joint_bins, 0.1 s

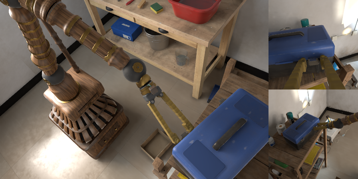R joints -11 17 108 97 -18 96, 991 89 135, 80 -16 -57, -19 -98 0, 52. Camera 1154 -179 955, -47 32 -82, 75 64 -18

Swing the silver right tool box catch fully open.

128 128 128 128 128 128 21
